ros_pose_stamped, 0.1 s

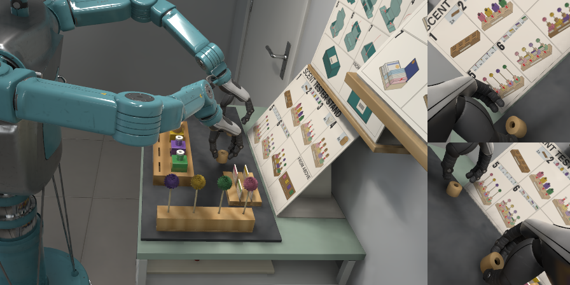R 613 -50 55, 0 0 -100, 98 21 0, 25, tips 16 26 124, 24 67 125, 6 66 126. L 675 140 69, 0 0 -100, -100 0 0, 51, tips 15 -14 124, 24 -80 125, 7 -80 125. Base. Camera 375 -1062 715, 17 84 -52, 98 -12 13
right_pose: {position: {x: 0.6126, y: -0.0502, z: 0.0554}, orientation: {x: 0.629, y: 0.777, z: -0.001, w: 0.002}}
right_gripper: {position: 0.0251}
right_thumb: {thumb_x: 0.0156, thumb_y: 0.0265, thumb_z: 0.1242}
right_index: {index_x: 0.0236, index_y: 0.0670, index_z: 0.1253}
right_middle: {middle_x: 0.0062, middle_y: 0.0661, middle_z: 0.1257}
left_pose: {position: {x: 0.6748, y: 0.1404, z: 0.0692}, orientation: {x: -0.705, y: 0.709, z: 0.001, w: 0.002}}
left_gripper: {position: 0.0509}
left_thumb: {thumb_x: 0.0152, thumb_y: -0.0138, thumb_z: 0.1242}
left_index: {index_x: 0.0240, index_y: -0.0795, index_z: 0.1252}
left_middle: {middle_x: 0.0067, middle_y: -0.0800, middle_z: 0.1254}
base: {forward: 0.0000, left: 0.0000, turn_left: 0.000}

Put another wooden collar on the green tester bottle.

right_pose: {position: {x: 0.6039, y: -0.0549, z: 0.0754}, orientation: {x: 0.544, y: 0.839, z: -0.003, w: -0.002}}
right_gripper: {position: 0.0099}
right_thumb: {thumb_x: 0.0163, thumb_y: 0.0347, thumb_z: 0.1223}
right_index: {index_x: 0.0230, index_y: 0.0632, index_z: 0.1246}
right_middle: {middle_x: 0.0062, middle_y: 0.0606, middle_z: 0.1236}
left_pose: {position: {x: 0.6748, y: 0.1404, z: 0.0694}, orientation: {x: -0.705, y: 0.709, z: 0.001, w: 0.002}}
left_gripper: {position: 0.0508}
left_thumb: {thumb_x: 0.0153, thumb_y: -0.0139, thumb_z: 0.1242}
left_index: {index_x: 0.0240, index_y: -0.0800, index_z: 0.1255}
left_middle: {middle_x: 0.0062, middle_y: -0.0805, middle_z: 0.1253}
